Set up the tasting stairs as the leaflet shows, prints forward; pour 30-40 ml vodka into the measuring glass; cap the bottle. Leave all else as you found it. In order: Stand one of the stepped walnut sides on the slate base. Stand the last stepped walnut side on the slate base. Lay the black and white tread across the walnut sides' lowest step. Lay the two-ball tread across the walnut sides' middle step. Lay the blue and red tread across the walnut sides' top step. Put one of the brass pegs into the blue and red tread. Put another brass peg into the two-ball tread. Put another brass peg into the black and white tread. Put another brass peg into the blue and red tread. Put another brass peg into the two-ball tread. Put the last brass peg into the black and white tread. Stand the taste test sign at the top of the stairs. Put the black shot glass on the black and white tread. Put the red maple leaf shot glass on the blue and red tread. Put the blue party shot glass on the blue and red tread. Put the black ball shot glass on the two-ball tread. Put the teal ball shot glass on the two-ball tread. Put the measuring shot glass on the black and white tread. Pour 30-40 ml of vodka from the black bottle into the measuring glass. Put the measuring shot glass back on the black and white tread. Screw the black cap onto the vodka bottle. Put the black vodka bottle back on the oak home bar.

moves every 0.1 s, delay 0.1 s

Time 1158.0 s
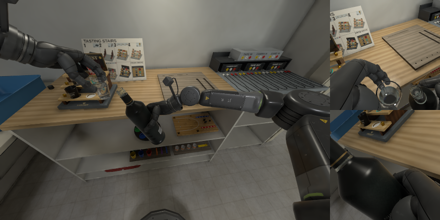C543 R478587322441553439443527578058t512512624i520584625m504585626r487589622l472599605e595551304 L448544325552586500498501400039t515481624i524426625m506428625r489457556l478458551e375547255 E491534

hold
L501498499500500502500
L502498498501500505500
L504497498501500507500
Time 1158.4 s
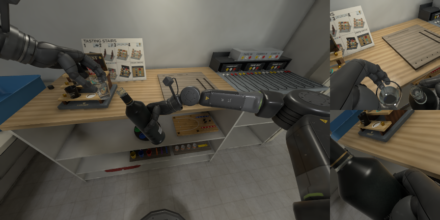C543 R478587322441553439443527578058t512512624i520584625m504585626r487589622l472599605e595551304 L448544325551586500498501400039t515481624i524426625m506428625r489457556l478458551e375547255 E491534

L506497498500500508500
L508497499500500510500
L509498499500500512500
L510497498501500513500
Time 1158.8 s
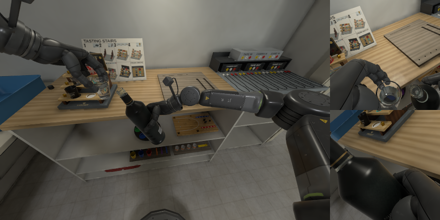C543 R478587322441553439443527578058t512512624i520584625m504585626r487589622l472599605e595551304 L449543325541591500498501400039t515481624i524426625m506428625r489457556l478458551e378543258 E491534

L511497498501500513500e512483511
L511498498501500512500
L510498498500500512500
L509498498500500512500
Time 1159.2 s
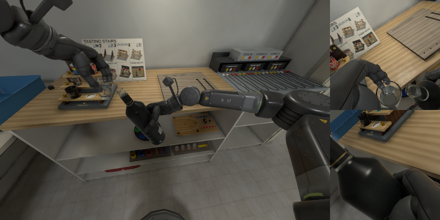C543 R478587322441553439443526578058t512512624i520584625m504585626r487589622l472599605e594551304 L453544325524597501498502400039t515481624i524426625m506428625r489457556l478458551e383537263 E491534

L508498499500500511500
L507497499501500510500
L505497498501500509500
L504497498500500508500
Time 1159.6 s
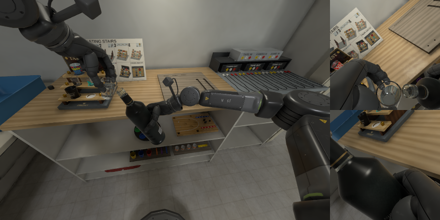C543 R478588322441553439443527578058t512512624i520584625m504585626r487589622l472599605e594551304 L455544325508600501498501400039t515481624i524426625m506428625r489457556l478458551e388532268 E491534

L504499498500500506500
L504499499500500505500
L503499498500500504500
L502498498500500503500
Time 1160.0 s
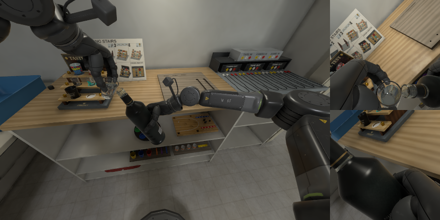C543 R478587322441553439443527578058t512512624i520584625m504585626r487589622l472599605e594551304 L456543325498600501498501400039t515481624i524426625m506428625r489457556l478458551e392529270 E491534

hold
hold
L500499499
hold
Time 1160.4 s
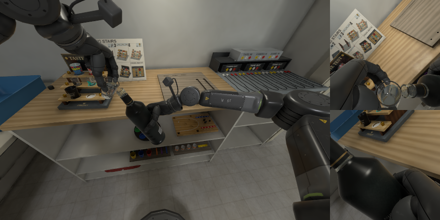C543 R478587322441553439443527578058t512512624i520584625m504585626r487589622l472599605e594551304 L457543325496600501498501400039t515481624i524426625m506428625r489457556l478458551e393528270 E491534

hold
hold
hold
hold
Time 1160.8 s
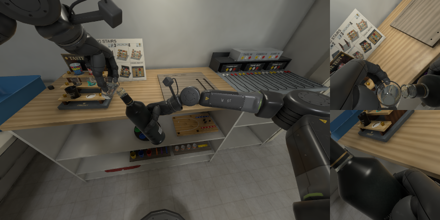C543 R478587322441553439443527578058t512512624i520584625m504585626r487589622l472599605e594551304 L457543325496600501498501400039t515481624i524426625m506428625r489457556l478458551e393528270 E491534

hold
L499498498
hold
hold
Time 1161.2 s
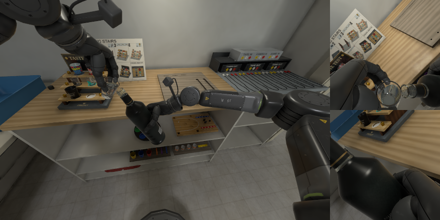C543 R478587322441553439443527578058t512512624i520584625m504585626r487589622l472599605e594551304 L457543325496600501498501400039t515481624i524426625m506428625r489457556l478458551e393528270 E491534

hold
hold
hold
hold
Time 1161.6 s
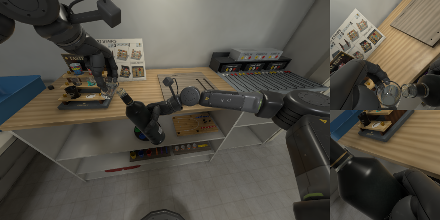C543 R478587322441553439443527578058t512512624i520584625m504585626r487589622l472599605e594551304 L456543325496600501498501400039t515481624i524426625m506428625r489457556l478458551e392528270 E491534

hold
hold
hold
L502499498501500502500
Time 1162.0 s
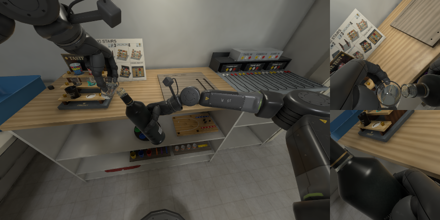C543 R478587322441553439443527578058t512512624i520584625m504585626r487589622l472599605e594551304 L456543325496600501498501400039t515481624i524426625m506428625r489457556l478458551e392528270 E491534

L503499498501500503500
L503498498501500504500
L502498498500500504500
L502498498500500504500
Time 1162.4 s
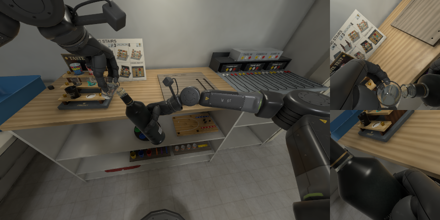C543 R478587322441553439443527578058t512512624i520584625m504585626r487589622l472599605e594551304 L457543325493600502498501400039t515481624i524426625m506428625r489457556l478458551e394527271 E491534

L502499499500500504500
L501499499500500504500
L501499498500500504500
L501498498501500504500
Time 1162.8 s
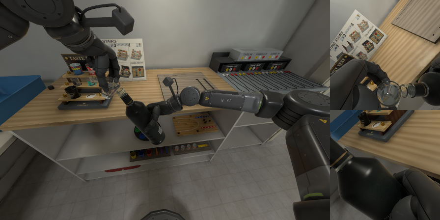C543 R478587322441553439443527578058t512512624i520584625m504585626r487589622l472599605e594551304 L457543325486599501498501400039t515481624i524426625m506428625r489457556l478458551e396526272 E491534

L501498498501500504500
L501498498500500503500e503494499
L501499499500500503500e502490496
Le502489495
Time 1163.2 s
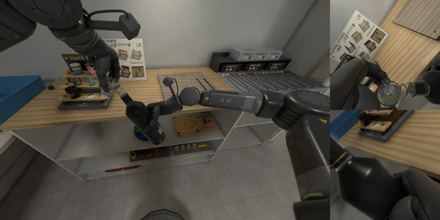C543 R478587322441553439443527578058t512512624i520584625m504585626r487589622l472599605e594551304 L458543325481598502498501400039t515481624i524426625m506428625r489457556l478458551e397524272 E491534

L501498498500500502500
L500498498500500502500
hold
hold
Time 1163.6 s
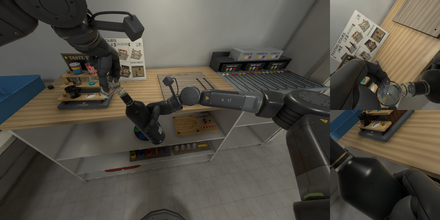C543 R478587322441553439443526578058t512512624i520584625m504585626r487589622l472599605e594550304 L458543325478598502497501400039t515481624i524426625m506428625r489457556l478458551e398520271 E491534

hold
hold
hold
hold
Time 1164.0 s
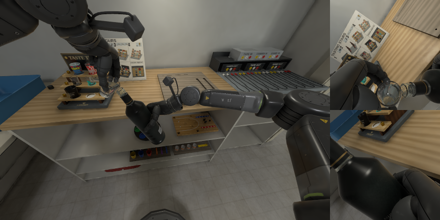C543 R478587322441553439443527578058t512512624i520584625m504585626r487589622l472599605e594550304 L458543325478597502497501400039t515481624i524426625m506428625r489457556l478458551e398520271 E491534

hold
hold
hold
hold
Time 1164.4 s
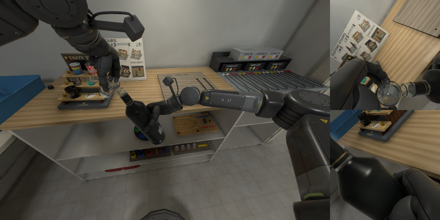C543 R478587322441553439443527578058t512512624i520584625m504585626r487589622l472599605e594550304 L458543325478597502497501400039t515481624i524426625m506428625r489457556l478458551e398520271 E491534

hold
hold
hold
hold
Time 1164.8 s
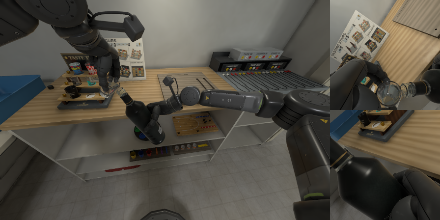C543 R478587322441553439443527578058t512512624i520584625m504585626r487589622l472599605e594550304 L458543325478597502497501400039t515481624i524426625m506428625r489457556l478458551e398520271 E491534

hold
hold
hold
hold
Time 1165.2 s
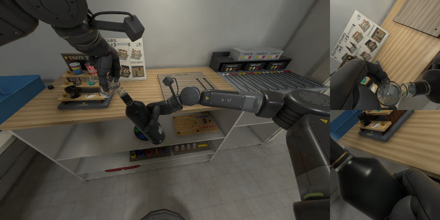C543 R478587322441553439443527578058t512512624i520584625m504585626r487589622l472599605e594550304 L458543325478597502497501400039t515481624i524426625m506428625r489457556l478458551e398520271 E491534

hold
hold
hold
hold
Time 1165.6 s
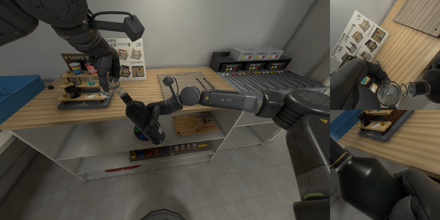C543 R478587322441553439443527578058t512512624i520584625m504585626r487589622l472599605e594550304 L458543325478597502497501400039t515481624i524426625m506428625r489457556l478458551e398520271 E491534

hold
hold
hold
hold
